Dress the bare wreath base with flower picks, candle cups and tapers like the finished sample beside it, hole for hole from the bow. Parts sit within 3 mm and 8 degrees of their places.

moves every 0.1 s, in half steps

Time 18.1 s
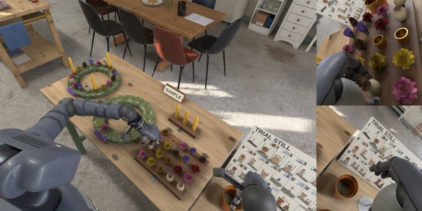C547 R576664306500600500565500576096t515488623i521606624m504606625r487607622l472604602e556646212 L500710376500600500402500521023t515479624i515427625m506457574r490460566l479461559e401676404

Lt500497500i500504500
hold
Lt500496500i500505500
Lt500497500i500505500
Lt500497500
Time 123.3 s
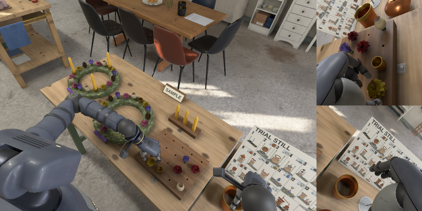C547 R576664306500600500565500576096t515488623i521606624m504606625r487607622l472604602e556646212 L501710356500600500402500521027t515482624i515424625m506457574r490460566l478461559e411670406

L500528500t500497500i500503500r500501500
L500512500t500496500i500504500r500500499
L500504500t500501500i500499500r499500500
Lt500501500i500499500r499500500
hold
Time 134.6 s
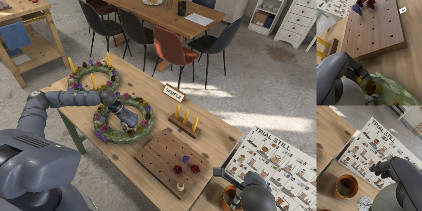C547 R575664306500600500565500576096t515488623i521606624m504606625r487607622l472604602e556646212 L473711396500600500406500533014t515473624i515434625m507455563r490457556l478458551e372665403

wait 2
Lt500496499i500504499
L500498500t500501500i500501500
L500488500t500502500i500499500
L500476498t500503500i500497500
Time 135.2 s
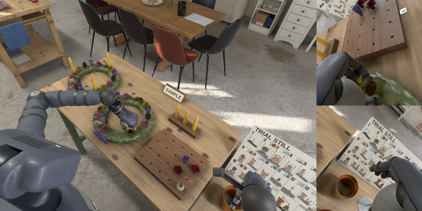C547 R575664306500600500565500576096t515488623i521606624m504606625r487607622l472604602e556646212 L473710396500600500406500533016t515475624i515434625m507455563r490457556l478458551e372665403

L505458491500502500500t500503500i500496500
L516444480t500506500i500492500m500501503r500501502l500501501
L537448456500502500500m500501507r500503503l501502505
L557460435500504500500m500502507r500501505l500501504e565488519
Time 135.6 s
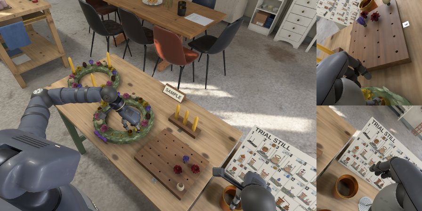C547 R575664306500600500565500576096t515488623i521606624m504606625r487607622l472604602e556646212 L478699389500600500406500535025t515481624i515426625m507456568r490459558l478460553e377663405

L568476424i500498500m499501507r500501503l501502504e580496517
L569490420500504500500m499500505r500499505l501501504e588504512
L569498418500506500500t500501500r500501505l501501504
L569500418500506500500r500501505
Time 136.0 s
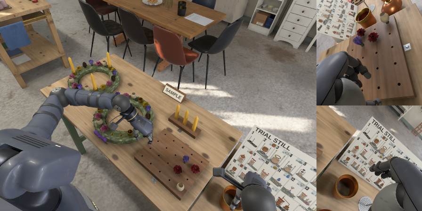C547 R575664306500600500566500576096t515488623i521606624m504606625r487607622l472604602e556646212 L493697372500600500408499538027t515482624i515424625m506457573r490459564l479461558e395663408

L569500418500504498500r500500502
L569500418500504498500m500500501r500500501l500500501
L569500418500506500500
L569500418500506500500e600494477
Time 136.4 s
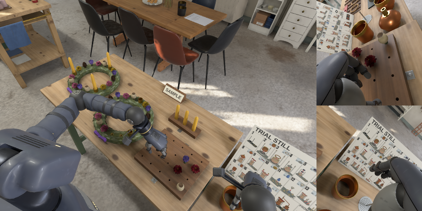C547 R575664306500600500565500576096t515488623i521606624m504606625r487607622l472604602e556646212 L508697355499600500409499542027t515482624i515424625m506457574r490460566l479461560e417665406

L569500418
L569498420500504498500
L569502420
L567508420500504498500
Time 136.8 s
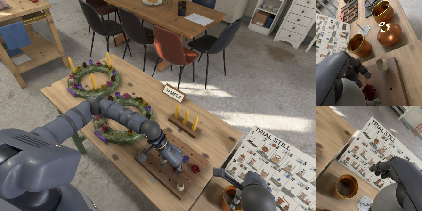C547 R575664306500600500565500576096t515488623i521606624m504606625r487607622l472604602e556646212 L524697337500600500410500544027t515482624i515424625m506457574r490460566l479461560e438664398

L562522425
L553536436500502500500
L532546462
L511550487t500497500i500503500
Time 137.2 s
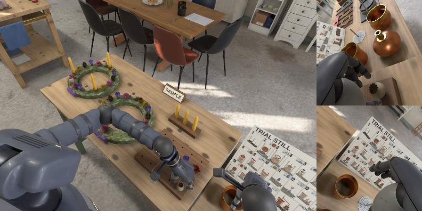C547 R576664305500600500565500576096t515488623i521606624m504606625r487607622l472604602e556646212 L533704326499600500411499545027t515482624i515424625m506457574r490460566l479461560e451667388

L500540502t500496500i500504500m500500499l500500499
L498526502t500498500i500503500m500499500l501500500
L498512500t500497500i500503500
Lt500501500i500499500m500500501
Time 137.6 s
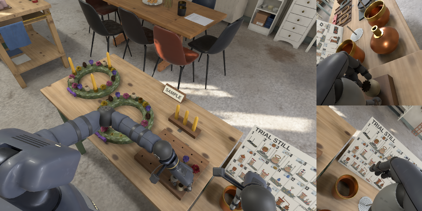C547 R575664306500600500565500576096t515488623i521606624m504606625r487607622l472604602e556646212 L533710326500600500411500545022t515479624i515428625m506456574r490460566l479461560e450671388

L500500500t500496500i500504500m500500499r500500499l500500499
Lt500501500i500499500m500500501r500500501l500499500
Lt500497500i500503500r500500501
Lt500496500i500505500m500500501l500500501
Li500505500
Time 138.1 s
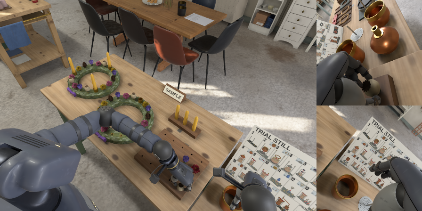C547 R575664306500600500565500576096t515488623i521606624m504606625r487607622l472604602e556646212 L533710326500600500411500545017t515476624i515431625m506457575r490460567l479461560e450671388

Lt500496500i500505500r500500499
Lt500498499i500503499
Lt501494498i501507498m500500497r500500497l500500498
L500498500t501492498i501508498r500500497l501500497
L500488500m500500497r500500497
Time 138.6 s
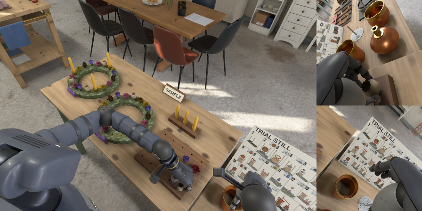C547 R576664306500600500565500576096t515488623i521606624m504606625r487607622l472604602e556646212 L533710326500600500411500545016t515475624i515432625m506456572r490460564l479461558e450671388

L500476500t500492499m500500497r500500497l501499497
L498458500m500500497r500500497e505472506
L496442502m500500497r500500497l500500498e505462508
L486426516m500500497r500500497l500500498e494456517
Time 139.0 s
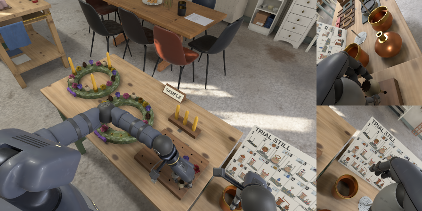C547 R576664306500600500565500576096t515488623i521606624m504606625r487607622l472604602e556646212 L532700327500600500411500545015t515474624i515432625m506456568r490460560l479460555e451666389

L469420530
L447434550m500500497r500499497l500499498
L429458566
L418480576m500500497l500499498
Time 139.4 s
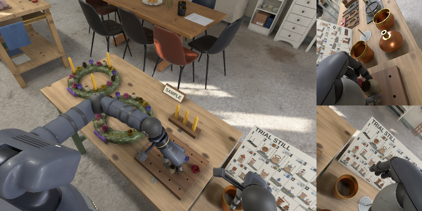C547 R576664305500600500565500576096t515488623i521606624m504606625r487607622l472604602e556646212 L523689336500600500411500545015t515474624i515432625m506456565r490459558l479460553e441659397

L416494578
L416502578m500499498r499499499l500499499
L418502578
L418502578e387500529
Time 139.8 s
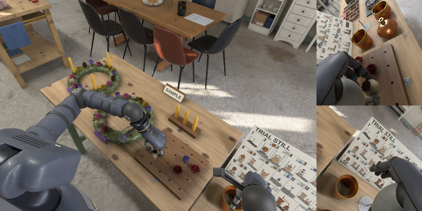C547 R576664306500600500565500576096t515488623i521606624m504606625r487607622l472604602e556646212 L505688353500600500411500545016t515474624i515432625m506456563r490458556l478458551e419661406

L416500578r500498499
L416500578
L418500578
L418500578
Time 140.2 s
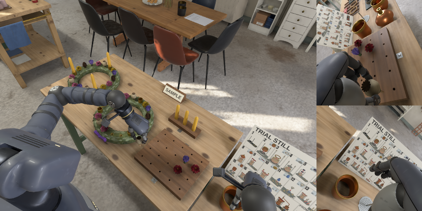C547 R575664306500600500565500576096t515488623i521606624m504606625r487607622l472604602e556646212 L485688371500600500411500545016t515474624i515432625m506455563r490457556l478458551e395661408

L418502578
L418504578
L420506575
L429514566
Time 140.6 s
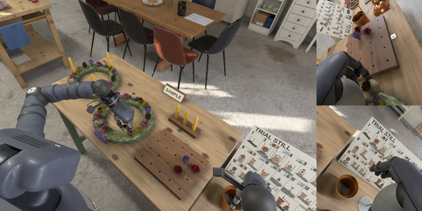C547 R575664306500600500565500576096t515488623i521606624m504606625r487607622l472604602e556646212 L467689387500600500411500545016t515474624i515432625m506455563r490457556l478458551e373660404

L444522553
L466524534
L484522518
L494514505
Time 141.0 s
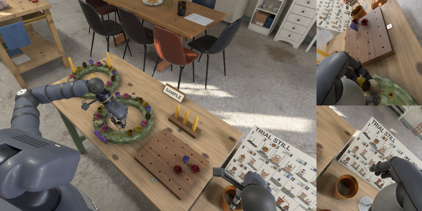C547 R575664306500600500565500576096t515488623i521606624m504606625r487607622l472604602e556646212 L461694394500600500411500545016t515474624i515432625m506455563r490457556l478458551e363660400

hold
hold
L500500500
L500502500
L502510500e498496500
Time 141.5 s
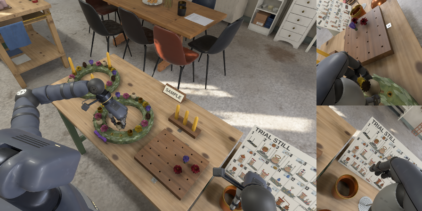C547 R575664306500600500565500576096t515488623i521606624m504606625r487607622l472604602e556646212 L461694393500600500411500545016t515474624i515432625m506455563r490457556l478458551e363660400

L502518498
L500530500
L498542500
L498540500
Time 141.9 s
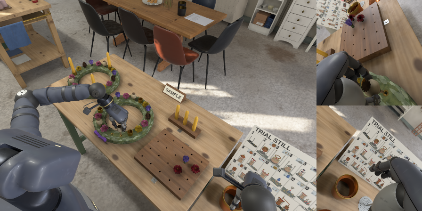C547 R575664306500600500565500576096t515488623i521606624m504606625r487607622l472604602e556646212 L461701393500600500411500545016t515474624i515432625m506455563r490457556l478458551e363661400

L500534500
L500528500500502498500
L500526498
L500522500500500500500
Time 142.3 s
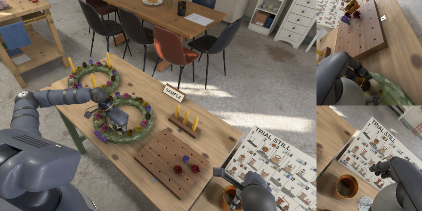C547 R575664306500600500565500576096t515488623i521606624m504606625r487607622l472604602e556646212 L461707393500600500411500546016t515474624i515432625m506455563r490457556l478458551e362662399

L500518500
L500510500
hold
hold
L500500500t500496499i500504499
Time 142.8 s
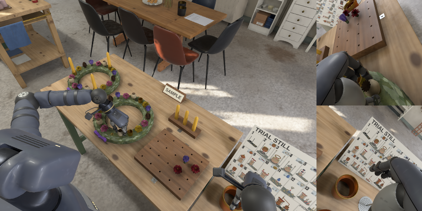C547 R575664306500600500565500576096t515488623i521606624m504606625r487607622l472604602e556646212 L461709393500600500411500546016t515474624i515432625m506455563r490457556l478458551e362663399

L500496500t501500500i500501500
L500488500t500502500i500498500
L502476500t500503500i500497500
L511456495t499504500i500496500
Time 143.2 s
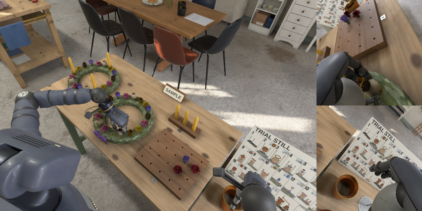C547 R575664306500600500565500576096t515488623i521606624m504606625r487607622l472604602e556646212 L461707393500600500411500546019t515476624i515430625m506455563r490457556l478458551e362663399

L527444487t500505500i500495500m500501503r500501502l500501501
L557454473500502500500t500504500m500501506r500504503l500500503
L586474462500504500500t500502500r500501505l500501503e592506532
L602488454500504500500m500500506r500501503l501503504
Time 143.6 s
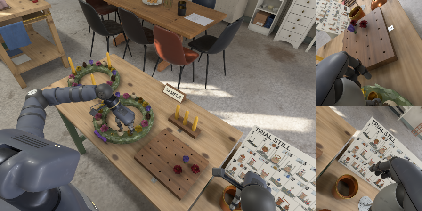C547 R575664306500600500566500576096t515488623i521606624m504606625r487607622l472604602e556646212 L472698388500600500412500547026t515481624i515425625m506457568r490459559l478459554e374663404

L604496454500504500500m500500506r500499505l501502505
L604500454500506500500r500501505
L602500454500506498500r500501505
L601498452500506498500m500500501r500500502l500500502
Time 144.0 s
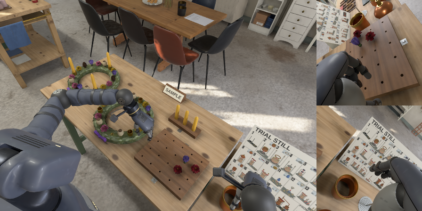C547 R575664306500600500566500576096t515488623i521606624m504606625r487607622l472604602e556646212 L494697379500600500414500551026t515481624i515425625m506457573r490460565l479461558e399666407

L603500452r500500501
L604500454502504500500
L602500454500506498500e604490476
L602500454500506498500e601490469
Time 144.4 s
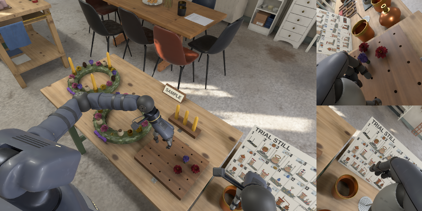C547 R576664306500600500565500576096t515488623i521606624m504606625r487607622l472604602e556646212 L514697370499600500415499553026t515481624i515425625m506457574r490460566l478461560e423665404

L602504454500504498500e600492461
L598512457502504498500
L590522460
L563536473500502498500
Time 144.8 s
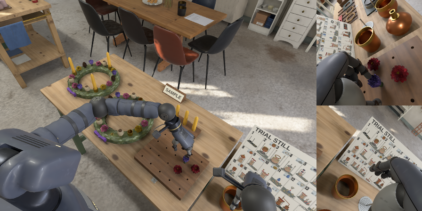C547 R576664306500600500566500576096t515488623i521606624m504606625r487607622l472604602e556646212 L537699360500600500417500557026t515481624i515425625m506457574r490460566l478461560e443665394

L533546486t500497500i500503500
L510540497t500496500i500504500l501500499
L500528502t500497500i500503500l501500500
L498514502t500497500i500503500
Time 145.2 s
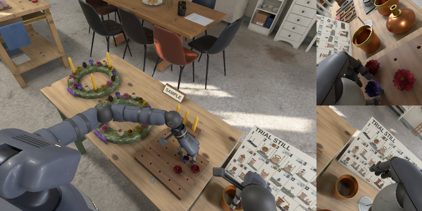C547 R575664306500600500565500576096t515488623i521606624m504606625r487607622l472604602e556646212 L542707358500600500418500557021t515478624i515428625m506457574r490460566l479461559e447669391

Lt501493499i501507499m500500498r500500498l500499498
Lt500501500i499500500m500500501r499500500l499500500
Lt500502500i500498500m500500501r500500501l500500501
Lt500501500i499500500r500500501l500500501
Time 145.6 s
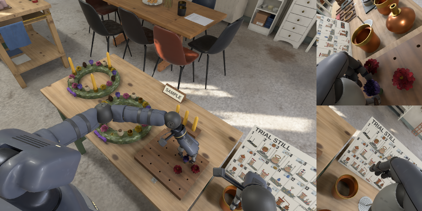C547 R576664306500600500565500576096t515488623i521606624m504606625r487607622l472604602e556646212 L542708358500600500418500557018t515476624i515430625m506457574r490460565l478461559e446669391

Lt500494499i500506499m500500499r500500499l501500499
Lt500498500i500502500m500499500r500499500l501500500
Lt500497500i500504500r500500501
Lt500499500i500502500r500500501
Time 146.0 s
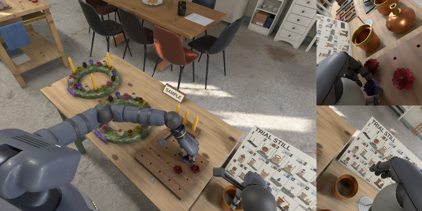C547 R576664306500600500565500576096t515488623i521606624m504606625r487607622l472604602e556646212 L542708358500600500418501557016t515475624i515432625m506456574r490460566l479461560e446669391

Lt501494499i501506499m500500498r500500498l500500498
L500498500t500493498i501507498m500500497r500500497
L500490500t500492498i501508498m500500497r500500497l501500497
L500476500m500500497r500500497l501500497
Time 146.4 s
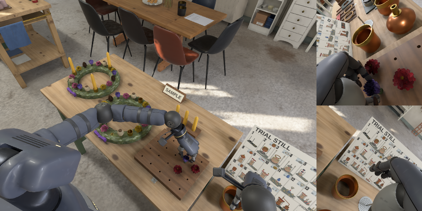C547 R576664306500600500565500576096t515488623i521606624m504606625r487607622l472604602e556646212 L542707358500600500418501557014t515474624i515433625m506456571r490460563l479461557e447669391

L500458500t501492499m500500497r500500497
L496442500m500500497r500500497l500500498
L481426506500502500500m500500497r500500497l500500498
L460418517500504500500e475458527
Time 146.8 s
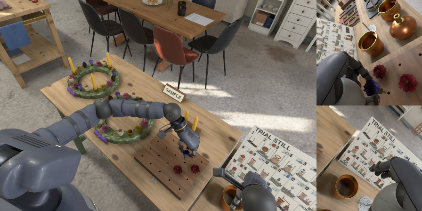C547 R576664305500600500565500576096t515488623i521606624m504606625r487607622l472604602e556646212 L539693359501600500418501558014t515474624i515433625m507456567r490460560l479461554e446663393

L431434530500506502500m500500497r500499497l500499498e446468540
L410458538500506502500
L398482544500508500500m500500497l500499498
L394496544498510500500
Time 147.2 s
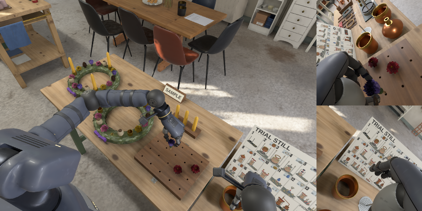C547 R575664306500600500565500576096t515488623i521606624m504606625r487607622l472604602e556646212 L520685367501600500421501562014t515474624i515433625m507456564r490459557l479460552e432660401

L394500544498510502500m500499498r499499499l500499499
L394502542500510502500
L394502542500510502500e396502522
L394502544498510502500r500499499
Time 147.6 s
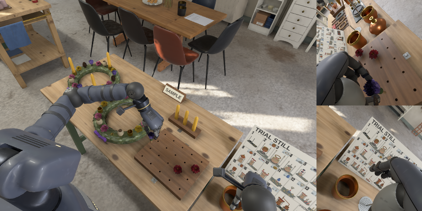C547 R576664306500600500565500576096t515488623i521606624m504606625r487607622l472604602e556646212 L498685376501600500426500567015t515474624i515433625m507455563r490458557l478459551e411662407

L394500544498510502500
L394502544500510502500
L394502544500510500500
L394502544500510500500
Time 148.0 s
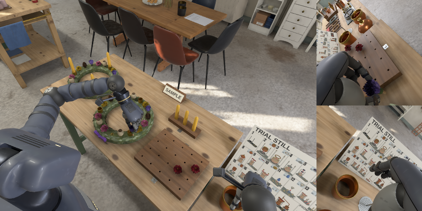C547 R576664306500600500565500576096t515488623i521606624m504606625r487607622l472604602e556646212 L475685385501600500431501572015t515474624i515433625m507455563r490458556l478459551e389662407

L394502544500508502500
L396504542500508502500
L408506537498506502500e417484475
L423508533498504502500e429480476
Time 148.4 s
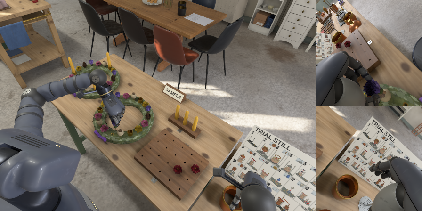C547 R575664306500600500565500576096t515488623i521606624m504606625r487607622l472604602e556646212 L454686393500600500434500575015t515474624i515433625m507455563r490458556l478459551e369660402

L448510522
L471512513500502500500
L489508505
hold
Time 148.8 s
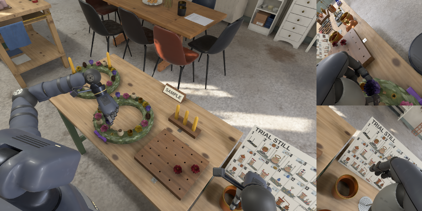C547 R575664306500600500566500576096t515488623i521606624m504606625r487607622l472604602e556646212 L449688395501600500435501576015t515474624i515433625m507455563r490458556l478459551e361658399

L500500500500500502500
hold
hold
L500510500
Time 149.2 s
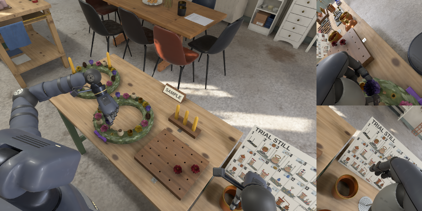C547 R575664306500600500565500576096t515488623i521606624m504606625r487607622l472604602e556646212 L449688395500600500435500576015t515474624i515433625m507455563r490458556l478459551e362658399

L500524500
L500544498
L500556500
L500552500
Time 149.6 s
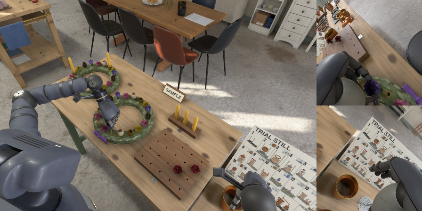C547 R575664306500600500565500576096t515488623i521606624m504606625r487607622l472604602e556646212 L449698395500600500435500576015t515474624i515433625m507455563r490458556l478459551e361660399

L500540500
L500532500
L500528500
L500524500
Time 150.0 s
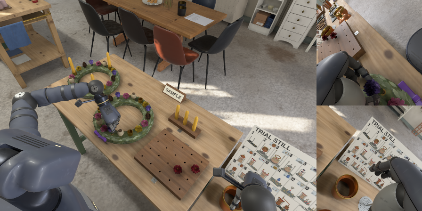C547 R575664306500600500565500576096t515488623i521606624m504606625r487607622l472604602e556646212 L449705395500600500435500576015t515474624i515433625m507455563r490458556l478459551e360662398

L500520500
L500512500
hold
hold
Lt501494499i500505499
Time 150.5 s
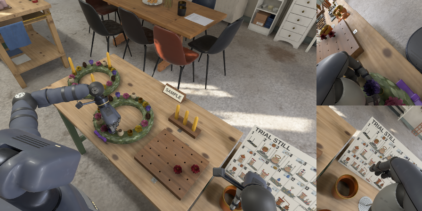C547 R575664306500600500565500576096t515488623i521606624m504606625r487607622l472604602e556646212 L449707395500600500435500576015t515474624i515433625m507455563r490458556l478459551e360663398

L500498500t500498500i500502500
L500488500t500501500i500499500
L500476500t500502500i500498500
L502454500500496498500t500503500i500497500
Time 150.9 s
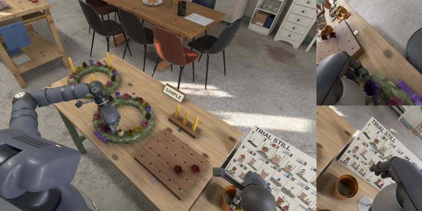C547 R575664306500600500565500576096t515488623i521606624m504606625r487607622l472604602e556646212 L449704395500600500435500576017t515475624i515432625m507455563r490458556l478459551e360663398

L508436503500490498500t500504500i500496500
L525422509500484500500t500505500i500496500m500501505r500500503l500500503
L546418515500478500500t500499500i500501500m500502507r500501504l500501503
L569434524500472502500t500498500m500501508r500500505l501502506e559492528
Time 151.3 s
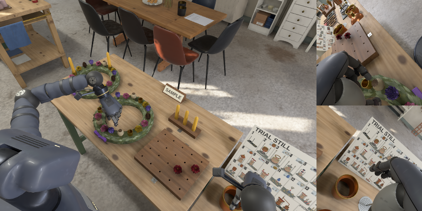C547 R575664305500600500565500576096t515488623i521606624m504606625r487607622l472604602e556646212 L454689397500600500427500568022t515479624i515428625m507456567r490458559l478459553e364660400

L588458532500468500500i500502500m500500506r500500504e576492530
L597480535500466500500m500500504r500500504l500500503
L598494533500466500500r500500502l500500502
L596500533502466500500m500500502r500500502l500500502
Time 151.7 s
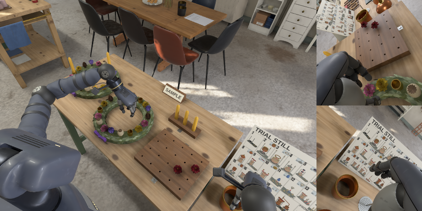C547 R575664306500600500566500576096t515488623i521606624m504606625r487607622l472604602e556646212 L473683404500600499413500549019t515477624i515430625m507457573r490458564l478460558e381660406

L594500534502464498500
L592500534502464498500r500501501
L592502534502464500500r500501501
L594504534502464500500e575490502
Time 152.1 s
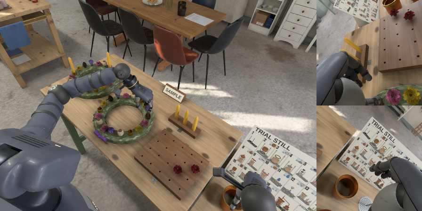C547 R575664306500600500565500576096t515488623i521606624m504606625r487607622l472604602e556646212 L493683412499600499403500525019t515477624i515430625m507457574r490459565l478461559e397659408

L599502535502464498500r500501501e580482499
L599502537502466498500
L601502537502466500500
L603504537502468500500
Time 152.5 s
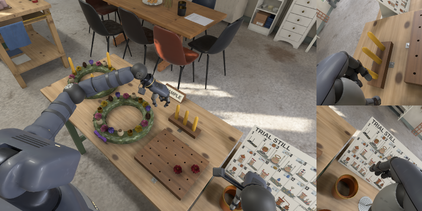C547 R575664306500600500566500576096t515488623i521606624m504606625r487607622l472604602e556646212 L511683418500600499400500503019t515477624i515430625m507457574r490460566l478461559e415656407

L601508537502472500500
L592522534502478498500
L578536529502484498500
L546548519
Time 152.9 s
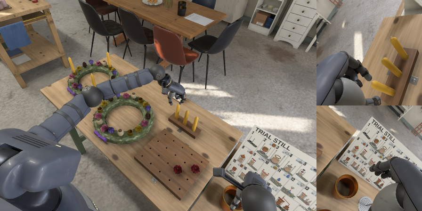C547 R576664305500600500566500576096t515488623i521606624m504606625r487607622l472604602e556646212 L534686426500600499401500483019t515477624i515430625m507457574r490460566l478461559e436654400

L517552508t500497500i500503500
L500544504t500496500
L496530502t500497500
L498514502t500497499i500503499
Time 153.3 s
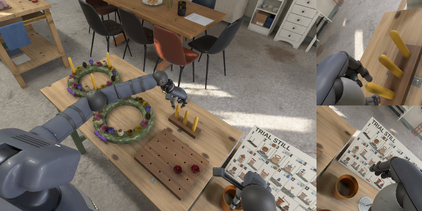C547 R575664306500600500565500576096t515488623i521606624m504606625r487607622l472604602e556646212 L536695427500600500402500482014t515474624i515432625m507457574r490460566l478461559e438658399

L500506500t501493498i501507498m500500497r500500498l501500498
Lt500501500i500500501m499500500r500499500l501500500
Li500498501r500500501
Lr500500501
